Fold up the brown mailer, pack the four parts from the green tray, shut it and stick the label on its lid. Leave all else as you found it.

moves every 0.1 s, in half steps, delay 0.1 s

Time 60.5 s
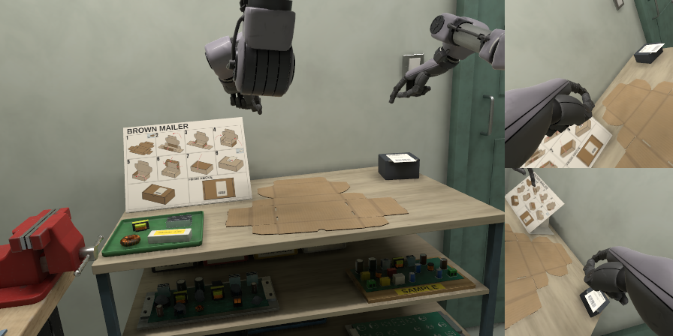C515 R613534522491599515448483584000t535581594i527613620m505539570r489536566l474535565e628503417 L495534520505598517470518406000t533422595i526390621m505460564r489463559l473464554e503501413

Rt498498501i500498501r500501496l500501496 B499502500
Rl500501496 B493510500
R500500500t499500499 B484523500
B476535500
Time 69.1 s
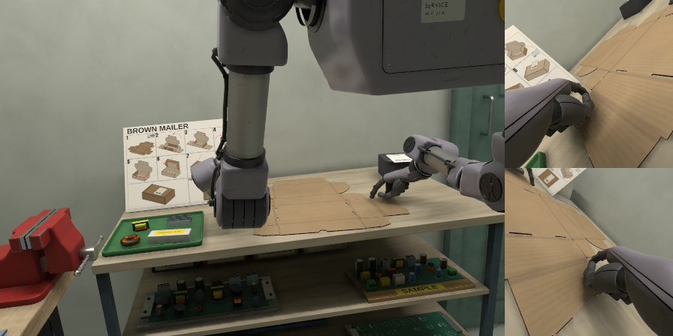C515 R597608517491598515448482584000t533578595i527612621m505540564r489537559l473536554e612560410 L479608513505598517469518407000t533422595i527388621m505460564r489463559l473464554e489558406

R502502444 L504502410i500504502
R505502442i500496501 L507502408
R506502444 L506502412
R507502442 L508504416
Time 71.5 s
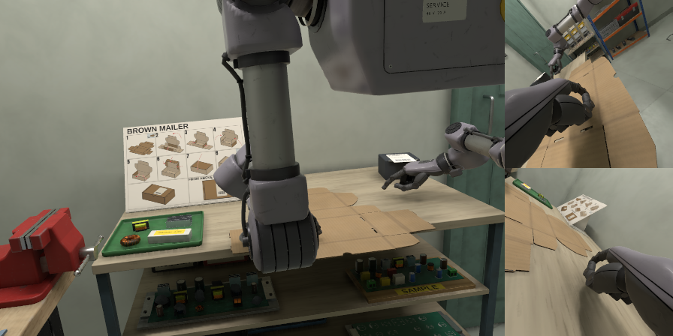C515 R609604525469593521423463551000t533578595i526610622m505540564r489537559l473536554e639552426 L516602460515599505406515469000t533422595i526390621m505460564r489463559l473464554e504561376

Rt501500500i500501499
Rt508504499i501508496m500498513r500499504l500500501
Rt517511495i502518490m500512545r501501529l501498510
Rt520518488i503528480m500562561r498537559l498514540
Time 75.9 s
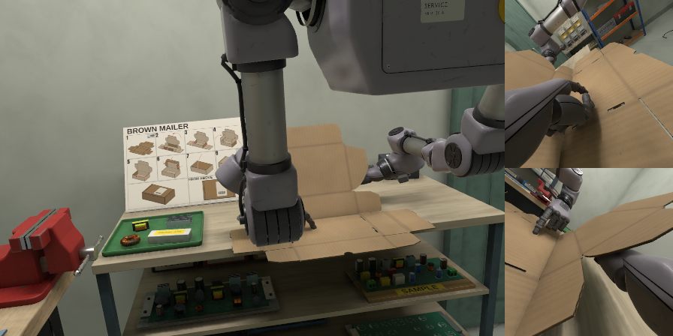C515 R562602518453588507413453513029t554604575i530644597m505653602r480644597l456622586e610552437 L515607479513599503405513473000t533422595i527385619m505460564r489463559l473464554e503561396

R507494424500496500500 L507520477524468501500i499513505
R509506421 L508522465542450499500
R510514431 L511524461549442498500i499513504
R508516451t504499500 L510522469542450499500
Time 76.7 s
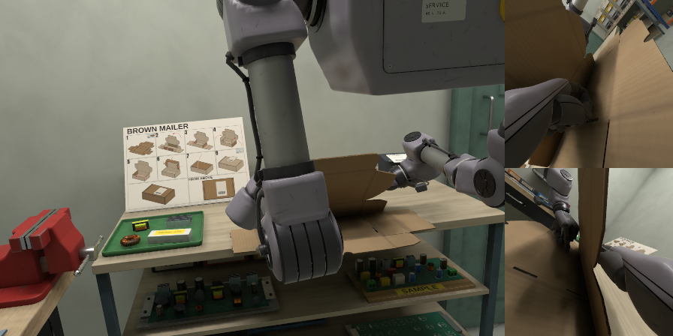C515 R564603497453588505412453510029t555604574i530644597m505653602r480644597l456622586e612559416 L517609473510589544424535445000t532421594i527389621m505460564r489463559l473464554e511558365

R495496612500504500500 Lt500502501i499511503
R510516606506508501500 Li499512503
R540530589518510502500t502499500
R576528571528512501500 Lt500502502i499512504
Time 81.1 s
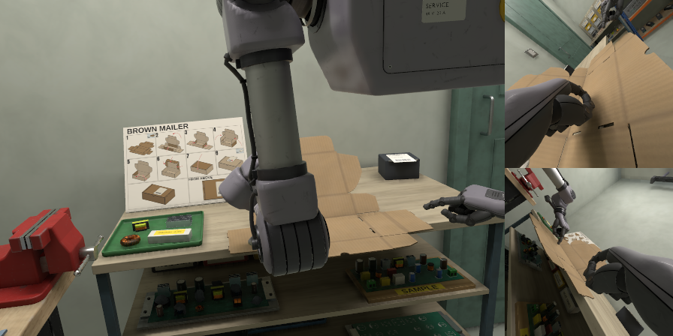C515 R609599457459570558433433533000t532578594i526610621m505540564r489537559l473536554e672528367 L516605474513596527413524457000t533423595i525400624m505460564r489463559l473464554e507560376

R435536438515506512500 L497502512473532505500i501494498
R424556457517504510500 L497510508484518502500
R414580474517504512500 L498518502
R407592483516504514500 L498528498
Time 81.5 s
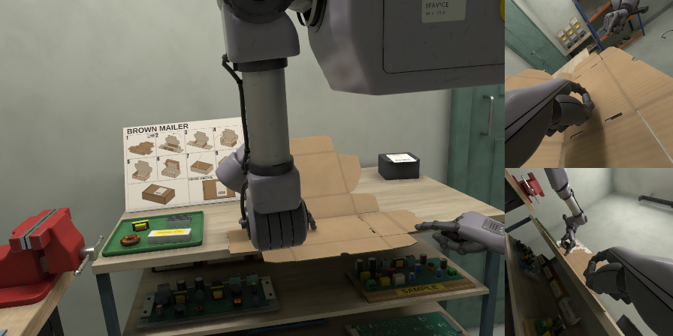C515 R593609442457558570441424527000t532578594i526610621m505540564r489537559l473536554e644542355 L515606476513599503404514475000t533422595i526390621m505460564r489463559l473464554e503561394

R409590489517504512500 L500532500
R420564513513502510500 L502530498
R437530539 Li499508504
R466494536500498498500 L506520497i499511505
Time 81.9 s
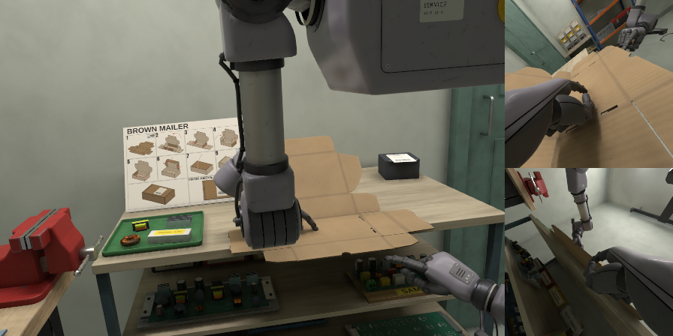C515 R577624441456547577448417521000t532578594i526610621m505540564r489537559l473536554e628552363 L514608476516599504404517476000t533422595i527381617m505460564r489463559l473464554e501561394

R488470515498500496500 Li499512506
R502450498499504492500 Li499513506
R506438501498506486500 Li499514506
R507430511496508479500 Li499511505
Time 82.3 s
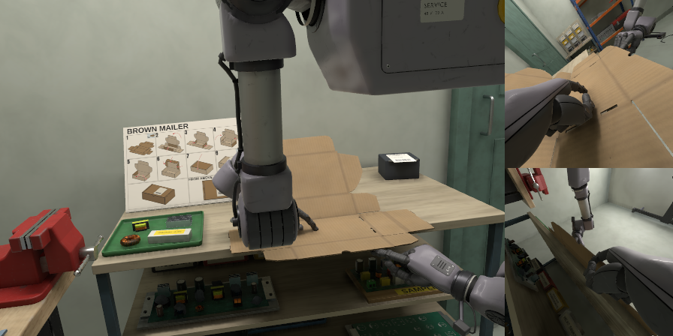C515 R572619446458548577446419521000t532578594i526609622m505540564r489537559l473536554e625551361 L515608476518598504405518476000t533422595i527382618m505460564r489463559l473464554e500561394

R506432521495508475500 Li499512505
R502440532491504477500i500504498 Li499513505
R499448542488502479500 Li498514506
R500458554486498482500i501508497 Li498516506
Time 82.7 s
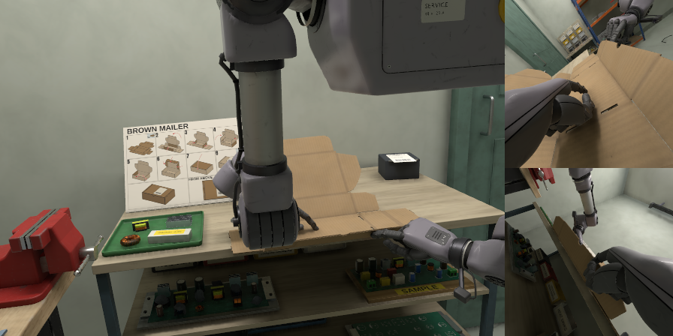C515 R573607450470558576434430527000t532578594i526601624m505540564r489537559l473536554e624544348 L515608477518598504405519475000t533422595i527382618m505460564r489463559l473464554e500561394

R499472562485494486500i501512497
R499484562483492488500i501514496 Li498518506
R498494554481492490500i501514495 Li498519507
R497502542479492490500i501512495 Li498523507
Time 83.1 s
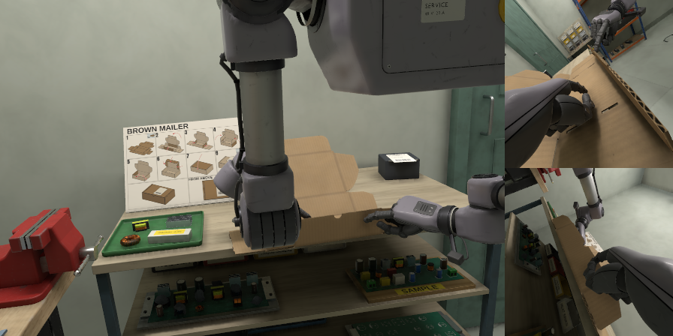C515 R574601461474568568425441530000t532578594i526606623m505540564r489537559l473536554e614546350 L516608477518598504405518474000t533422595i527383618m505460564r489463559l473464554e501561394

R498506532477492489500i501508496 Li498524507
R498506500492500497500 Li497525508
R496504463513510508500i501505498 Li497525507
R498506433524514515500i500503499 Li497526507
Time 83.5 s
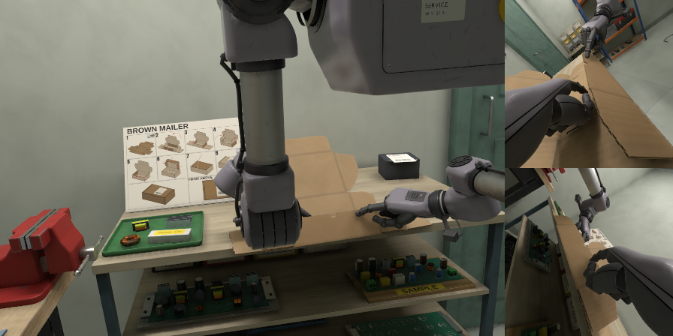C515 R574601466475577559421449532000t532578594i527617618m505540564r489537559l473536554e608549355 L516608477518598504405519475000t533422595i527384619m505460564r489463559l473464554e501561394

R517506423518512514500i500501500 Li497527507
R541510422505504509500i500499501 L495522487497502512500
R560500434488492503500i500497501 Li497528508
R566476467470480497500i499492504 Li497529508
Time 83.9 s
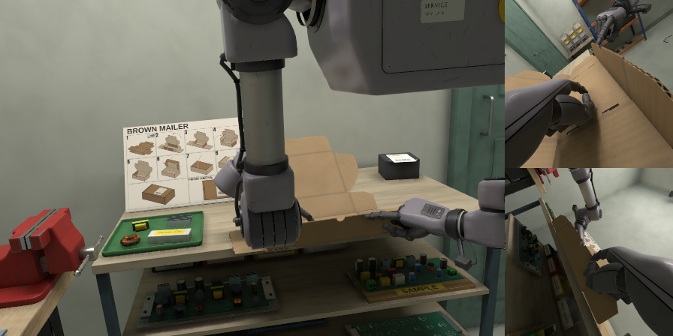C515 R579602451473568569428439532000t532578594i527619618m505540564r489537559l473536554e628539344 L516608477518598504405519475000t533422595i527385619m505460564r489463559l473464554e501561394

R567458492461474491500i499492503 Li497527507
R566446520457470489500 Li497529507
R564434552453466488500 Li497530507
R553440563459472487500 Li497531507
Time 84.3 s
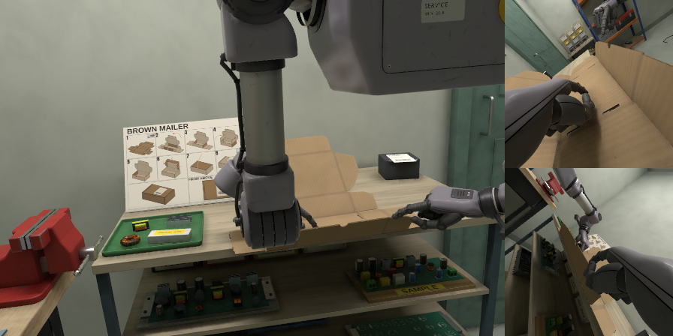C515 R590595449466582546420449532000t532578594i527611621m505540564r489537559l473536554e645536348 L516608477519598504405519475000t533422595i527386620m505460564r489463559l473464554e501561394

R530466536477486491500 Li497532507
hold
R497502494 Li497532506
L491524487
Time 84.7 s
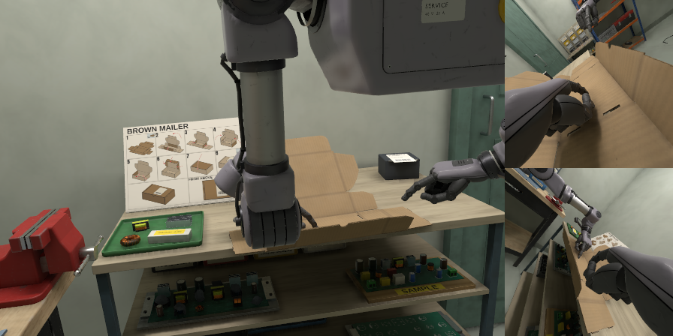C515 R598587457467591525413460530000t532578594i526610621m505540564r489537559l473536554e663536365 L516608477519598504405519475000t533422595i527387620m505460564r489463559l473464554e501561394

Li497533506
hold
R499502494
hold
hold
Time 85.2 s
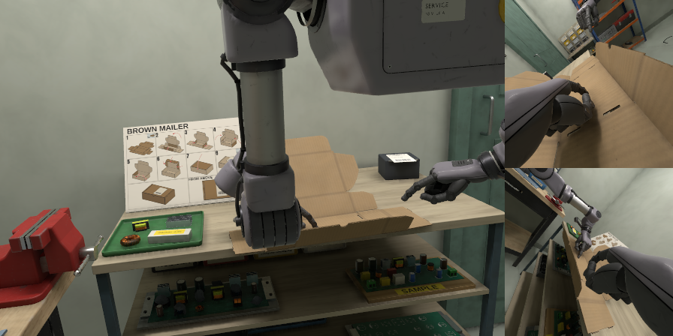C515 R598587457467591525413460530000t532578594i526610621m505540564r489537559l473536554e663536365 L516608477519598504405519475000t533422595i527387620m505460564r489463559l473464554e501561394

Li497533506
hold
R500504502
R504514539496494500500
R508526584492488501500
R511532614490486501500
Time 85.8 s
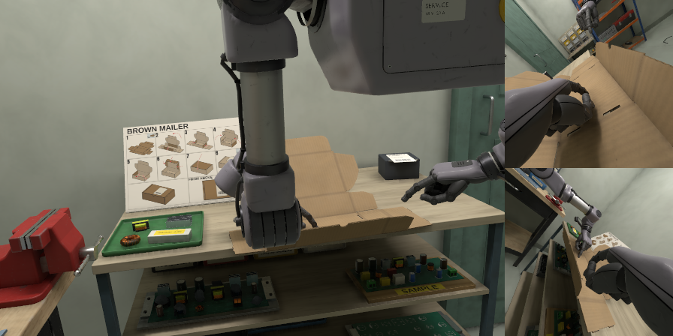C515 R598588459466591524413460529000t532578594i526610621m505540564r489537559l473536554e662538368 L516608477519598504405519475000t533422595i527388620m505460564r489463559l473464554e501561394

R513532616488486501500 Li497534506
R511530612488486501500
R513528614488486501500
R513526610492490499500
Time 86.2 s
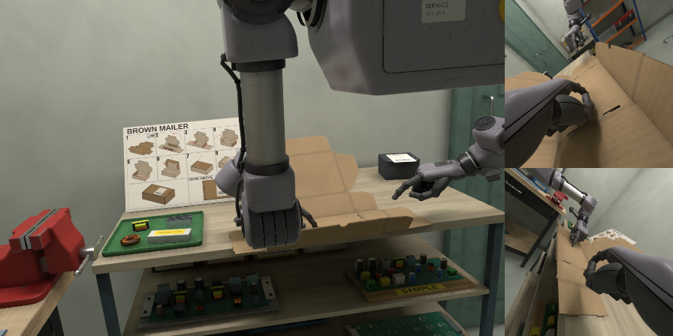C515 R601595483463592513411461523000t532578594i526610621m505540564r489537559l473536554e653551395 L516608477519598504405519475000t533422595i527388620m505460564r489463559l473464554e501561394

R512526608
R500530605
R480534598
R451540555
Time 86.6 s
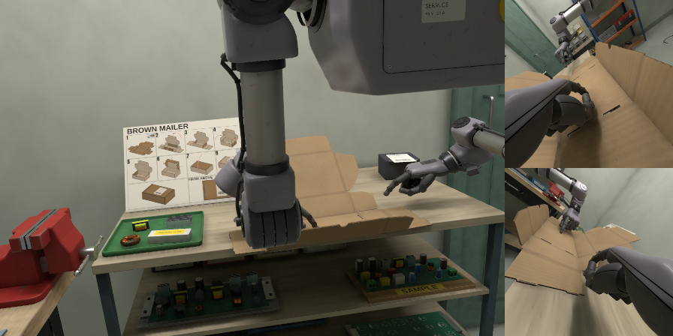C515 R602601510463592508410462520000t532578594i526610621m505540564r489537559l473536554e638552427 L517608477519598504405519475000t533422595i527388620m505460564r489463559l473464554e501561394

R433542504
R446514460
R473470434 Li497534506
R476454427
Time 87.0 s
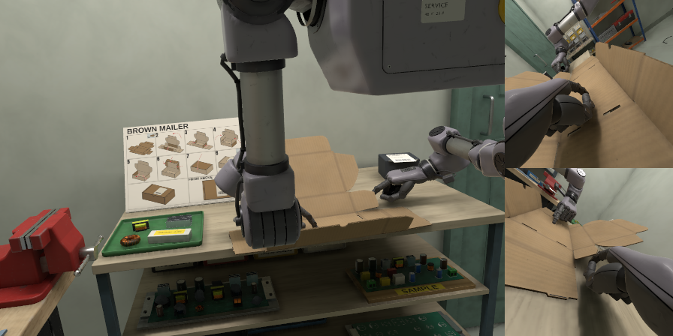C515 R592606512463593508410462520000t532578594i526610621m505540564r489537559l473536554e630554427 L516608477519598504405519475000t533422595i527388620m505460564r489463559l473464554e501561394

R455462434
R431480456504496504500
R419498472511490507500i500501500
R417520502529484509500
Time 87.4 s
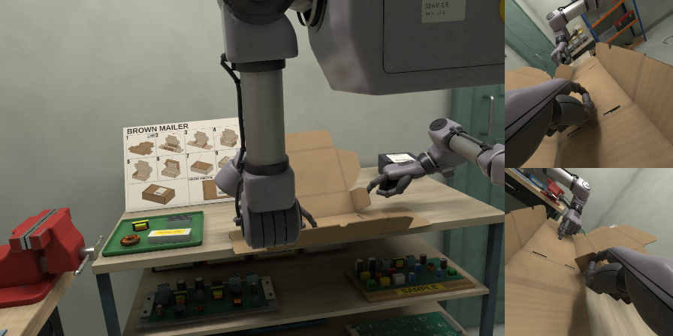C515 R582598500462592510410461518000t532578594i526609621m505540564r489537559l473536554e623559413 L517608477519598504405520475000t533422595i527389621m505460564r489463559l473464554e501561394

R426536530545480513500
R443536538547484512500
R466528530538490506500i500501500
R500504496502500498500
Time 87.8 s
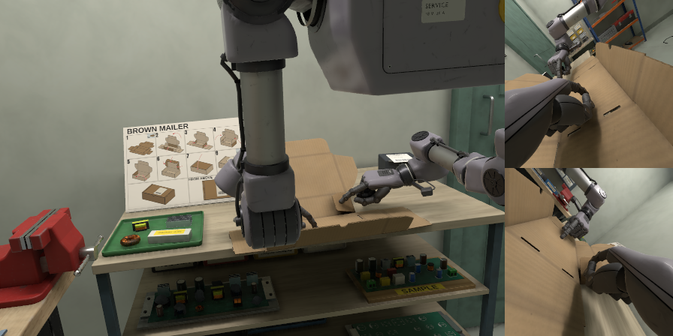C515 R568604506453583530412452495000t532578594i526610621m505540564r489537559l473536554e615559417 L517608477519598504405519475000t533422595i527388621m505460564r489463559l473464554e501561394

R530476465466508494500
R554464450451516490500i500501500
R567468458455520489500i500499500
R577480483469516490500
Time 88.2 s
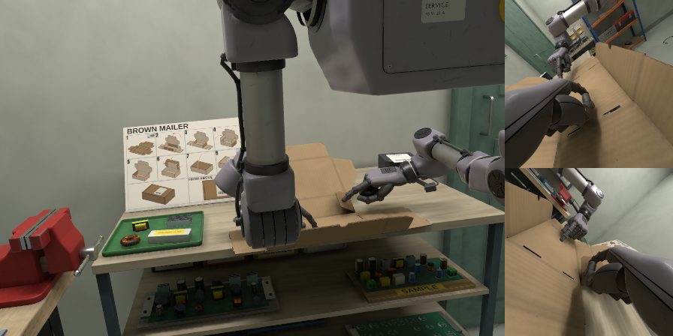C515 R574600501458589518410456507000t532578594i527612621m505540564r489537559l473536554e619560414 L517608477519598504405520475000t533422595i527388621m505460564r489463559l473464554e501561394

R584492502483510494500
R586494486
R582492449
R574496418
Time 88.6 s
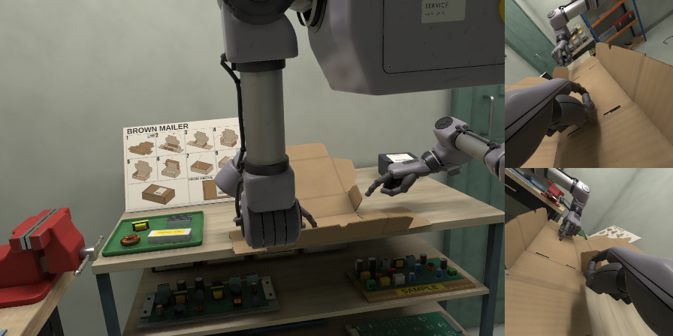C515 R593597497463593508410462520000t532578594i526610621m505540564r489537559l473536554e641556409 L517608477519598504405520475000t533422595i527388621m505460564r489463559l473464554e501561394

R559502408
R544510402
R537516394
R525528392
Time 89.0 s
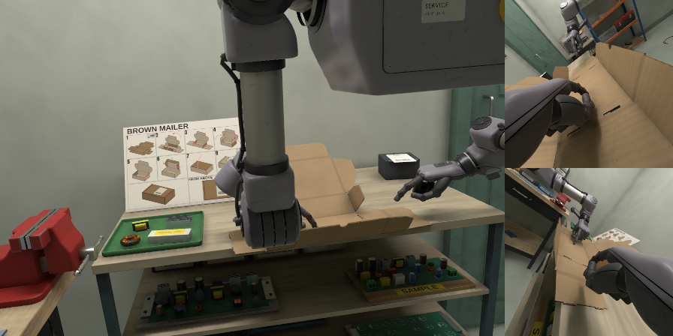C515 R604597481463593508410462520000t532578594i526610621m505540564r489537559l473536554e656549396 L517608477519598504405520475000t533422595i527389621m505460564r489463559l473464554e501561394

R512542401502500500500
R480550429524500505500
R448546464547498510500
R445514510528500505500 Li497533505
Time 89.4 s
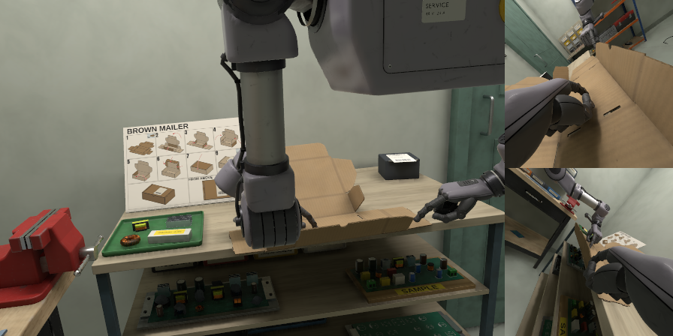C515 R606604463462591515410460518000t532578594i526610621m505540564r489537559l473536554e663542380 L517608477519598504405520475000t533422595i527389621m505460564r489463559l473464554e501561394

R458474547490500499500
R458454564470498495500
R442458552466496494500
R420478527476492497500
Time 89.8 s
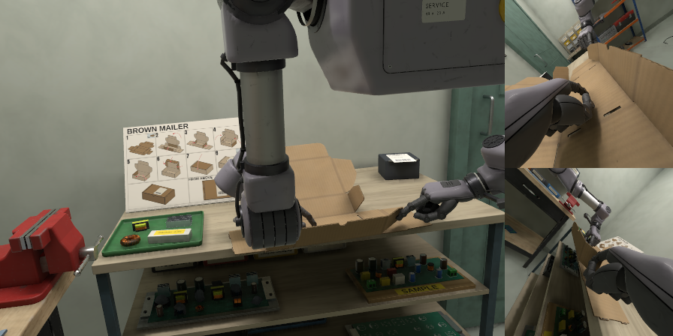C515 R595601471462591515410460516000t532578594i526609622m505540564r489537559l473536554e646553386 L517608477519598504405520475000t533422595i526390621m505460564r489463559l473464554e501561394

R412494510484486500500
R419516489479474504500
R433528474471462507500i500502499
R451532468469460506500i500502499
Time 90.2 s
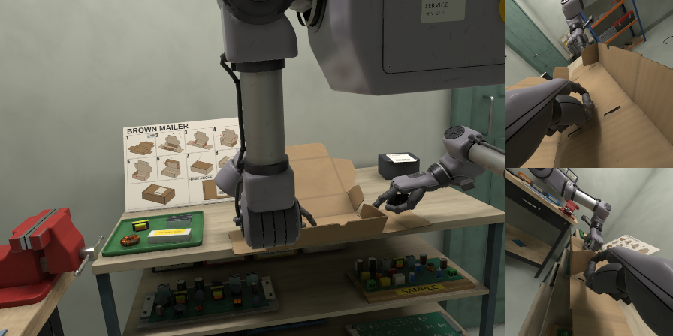C515 R580600472461592499409461512000t532578594i526609622m505540564r489537559l473536554e628559393 L517608477519598504405520475000t533422595i527389621m505460564r489463559l473464554e501561394

R473528471475470503500 Li497532505
R501504492498498498500
R522476519523526497500
R545468525529538495500 Li497532506
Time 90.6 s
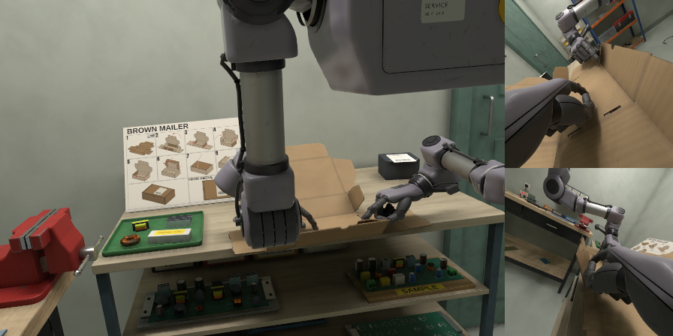C515 R574604468461589479408460501000t532578594i527611621m505540564r489537559l473536554e620561401 L516608477519598504405520476000t533422595i527389621m505460564r489463559l473464554e501561394

R561472525527538493500
R573482511519530494500i500499501
R581490499510522499500 Li497532506
R590494504505528507500
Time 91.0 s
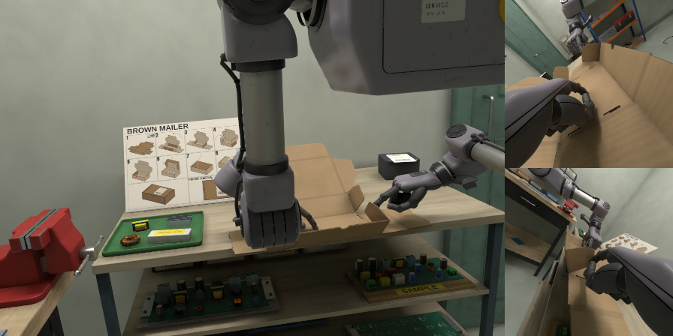C515 R586599474463593505409462517000t532578594i527611621m505540564r489537559l473536554e635558391 L516608477519598504405520475000t533422595i527388621m505460564r489463559l473464554e501561394

R593496515505540513500
R578508483508554519500
R559522442514564522500
R537536428512558518500
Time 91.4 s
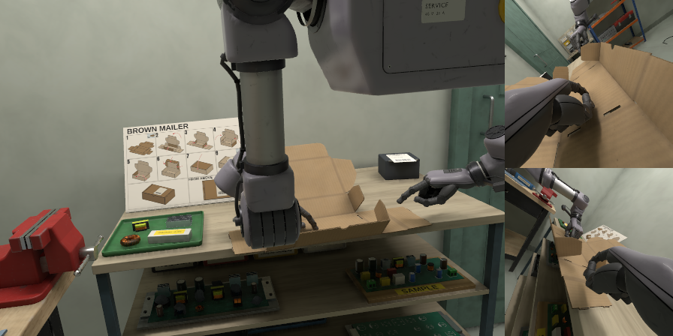C515 R604598476459589520420454539000t532578594i526610622m505540564r489537559l473536554e661544382 L517608477519598504405520476000t533422595i527389621m505460564r489463559l473464554e501561394

R523544440509548511500
R513544455507538509500
R509554457507534509500
R509580459507534507500
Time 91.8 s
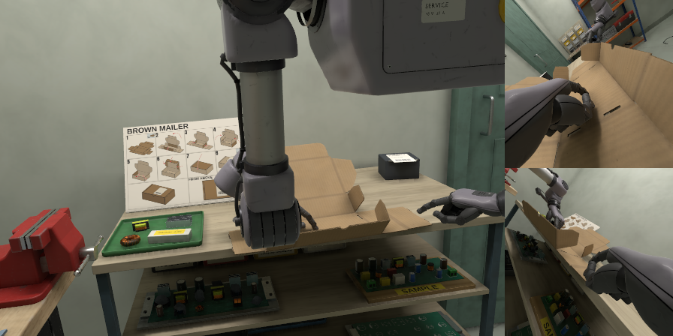C515 R610605464461583541443444560000t532578594i526610622m505540564r489537559l473536554e665535367 L516608477519598504405520475000t533422595i527388621m505460564r489463559l473464554e501561394

R503590474509532507500 Li497533505
R493562505
R490522533
R494466534
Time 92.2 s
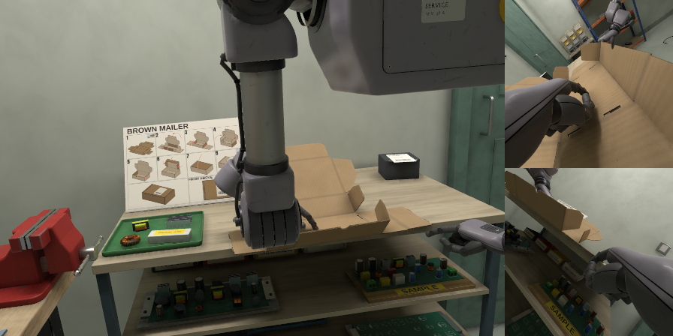C515 R611621460467579552459438567000t532578594i526610622m505540564r489537559l473536554e655542365 L516608477519598504405520475000t533422595i527389621m505460564r489463559l473464554e501561394

R500430514496494498500
R498424504495488495500i500502499
R489434505495484495500i500502499
R485442504493484495500
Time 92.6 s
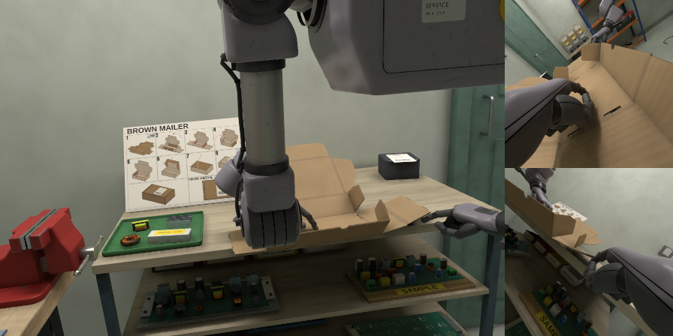C515 R611610466466580549454440566000t532578594i526609622m505540564r489537559l473536554e661538365 L517608477519598504405520475000t533422595i526390621m505460564r489463559l473464554e501561394

R481438506493480495500i500503498
R469430506491474493500
R459426507489468489500
R443434505489466489500 Li497532505
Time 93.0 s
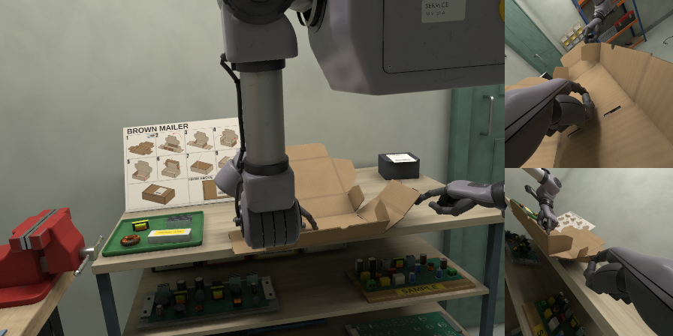C515 R607597467462584539442446561000t532578594i526609621m505540564r489537559l473536554e661536364 L517608477519598504405520475000t533422595i527389621m505460564r489463559l473464554e501561394

R433442506491468491500i500502499
R439462501495478495500i500502500 Li497531505
R462484498500490500500
R517522490504508504500 Li497531506
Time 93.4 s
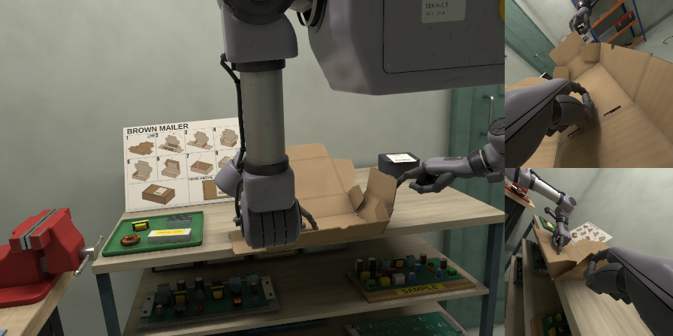C515 R595585468461589526427453550000t532578594i526610621m505540564r489537559l473536554e653544367 L517608477519598504405520475000t533422595i527389621m505460564r489463559l473464554e501561394

R567546480503524506500
R588528454502524504500
R574498436502518502500
R540488452
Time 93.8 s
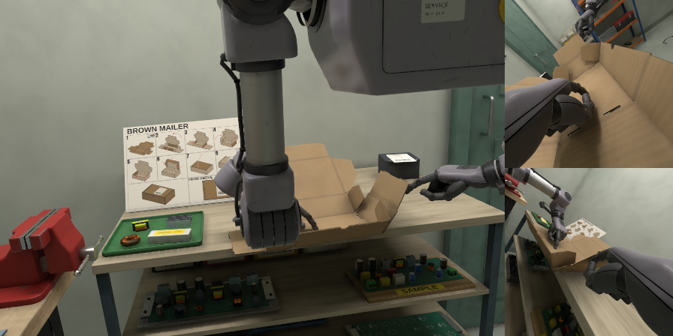C515 R604590464462587532434450556000t532578594i527611621m505540564r489537559l473536554e665533364 L516608477519598504405519475000t533422595i527388621m505460564r489463559l473464554e501561394

R512496479i500499500
hold
hold
R485458510495476491500 L491514487i497532505
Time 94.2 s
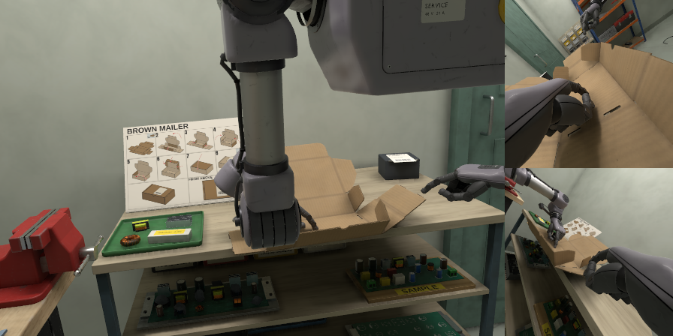C515 R610588459463586534436450558000t532578594i526610621m505540564r489537559l473536554e676521365 L516608477519598504405520475000t533422595i527389621m505460564r489463559l473464554e501561394

R469418525490454483500 L491502487
R461418540489446477500 L495490493i497531505
R455438543488448479500 L493480493
R446460546490452479500 L489472495i498523501
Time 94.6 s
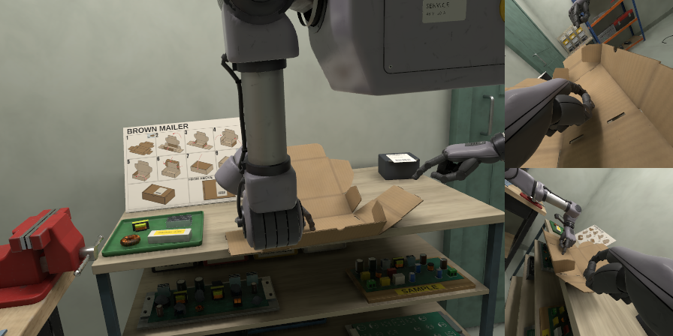C515 R605576463465592520418460542000t532578594i526610621m505540564r489537559l473536554e683520378 L517605476517598503405518475000t533422595i525402625m505460564r489463559l473464554e502561394

R448476548492456479500 L494464497i499510500
R448488550495460477500 L498454500i501485499
R447498558497460477500 L489438489502496500500i502478498
R438508565497460475500 L478420477500490496500i502479497
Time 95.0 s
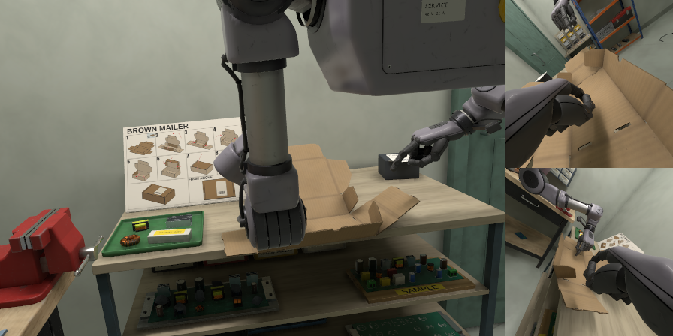C515 R595570472476597506404476515000t532578594i526610621m505540564r489537559l473536554e656549395 L515598476513599503404514475000t533423596i524416626m505460564r489463559l473464554e503561394

R439510559495464477500 L464420466501486492500i501487497
R460504532495478487500 L445446453505482489500i501490497
L437472438508478483500
L430492427507478479500
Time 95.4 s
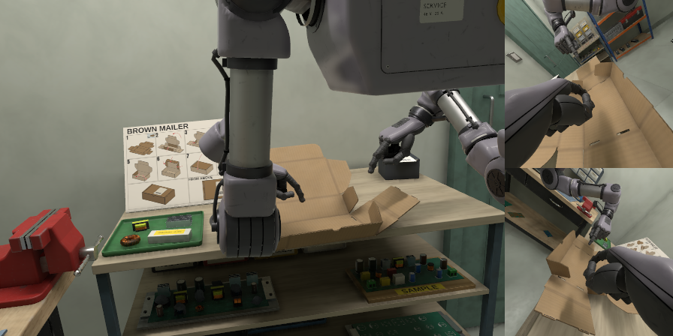C515 R584570484488599499401488493000t532578594i526610621m505540564r489537559l473536554e618559417 L508583470517598507408518467000t533422595i526393623m505460564r489463559l473464554e489560384

L424502429509478477500
L432504442508482481500
L464502468
L491502491500496496500
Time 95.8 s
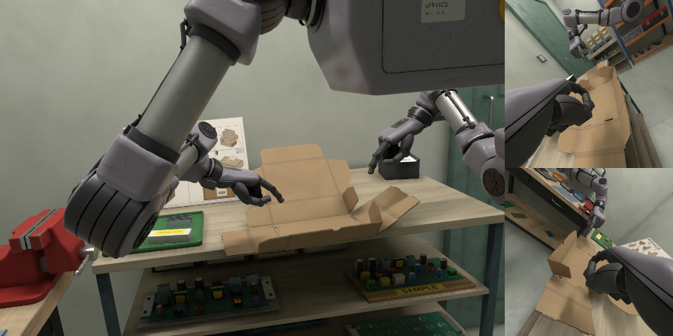C515 R584571483489599499401489492000t532578594i526610621m505540564r489537559l473536554e617559417 L494582456528595516417532455000t533422595i526390622m505460564r489463559l473464554e449538360

L504502502500498498500
hold
hold
hold
